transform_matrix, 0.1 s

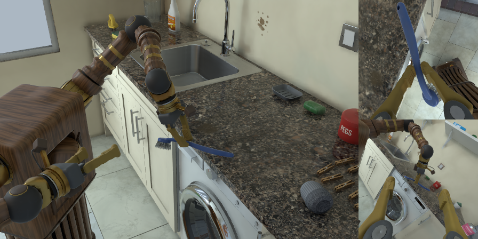R 333 -110 1129, 24 97 -6, 90 -19 39, 100. L 464 165 1008, 36 6 -93, -15 -98 -12, 14. Camera 733 -696 1640, -27 81 -53, 95 31 -1
right matrix: -0.367 0.900 0.236 0.333 0.148 -0.194 0.970 -0.110 0.918 0.391 -0.061 1.129; gripper: 0.100
left matrix: 0.919 -0.152 0.364 0.464 -0.185 -0.981 0.058 0.165 0.349 -0.121 -0.929 1.008; gripper: 0.014

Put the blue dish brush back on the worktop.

right matrix: -0.368 0.899 0.238 0.333 0.150 -0.195 0.969 -0.110 0.918 0.392 -0.063 1.129
left matrix: 0.868 -0.328 0.374 0.487 -0.369 -0.929 0.042 0.223 0.333 -0.174 -0.927 1.020; gripper: 0.000
